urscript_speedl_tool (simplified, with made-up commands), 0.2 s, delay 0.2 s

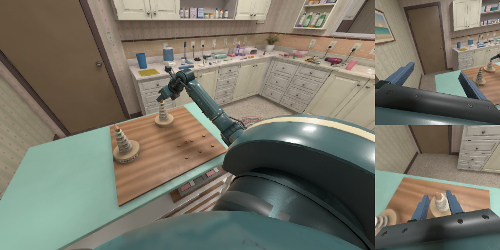R -134 317 602, -59 67 45, 60 0 80, 42. L -479 46 -111, -38 7 92, 87 38 33, 110. Base. Head -43 40. Camera 1361, 0 64 77, 100 0 0

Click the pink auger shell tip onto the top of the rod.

right: speedl(in_tool([-0.010, -0.004, -0.137, 0.00, 0.00, 0.00]), a=5)
right: rq_move(94)
left: speedl(in_tool([0.000, 0.000, 0.000, 0.00, 0.00, 0.00]), a=5)
left: rq_move(0)
set_base([0.000, 0.000, 0.00])
set_head([0.00, 0.00])
